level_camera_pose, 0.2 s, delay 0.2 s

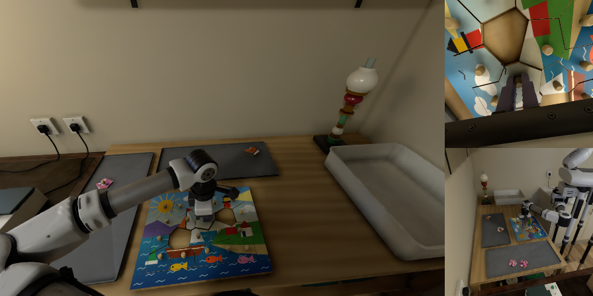R -52 527 311, 0 100 0, 7 0 -100, 11. Base. Camera 561, 0 62 78, 100 0 0
R487632328500600500507500400011 B500500500

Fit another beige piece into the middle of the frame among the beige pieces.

R487633328500600500507500400027
